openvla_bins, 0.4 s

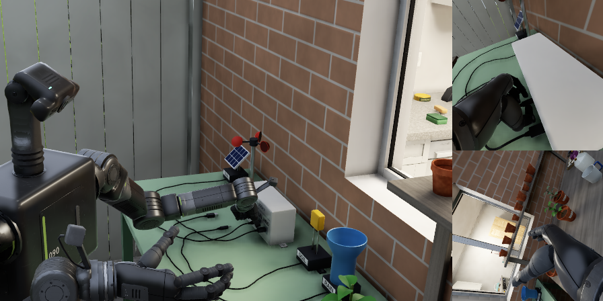R -44 160 957, 67 -39 63, 74 46 -50, 96, tips 15 -12 123, 21 106 124, 4 106 125, -13 107 122, -28 104 102. L 97 246 2032, 32 83 45, 34 34 -88, 9, tips 16 -30 107, 18 -62 108, 7 -44 64, -10 -43 57, -22 -41 52. Base. Camera 984, 3 -93 -35

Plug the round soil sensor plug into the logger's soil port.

128 128 128 128 128 128 255 128 128 128 128 128 128 128 128 128 128 128 128 128 128 128 102 103 116 135 130 112 32 128 125 127 128 129 128 128 128 133 128 127 130 128 128 131 128 128 128
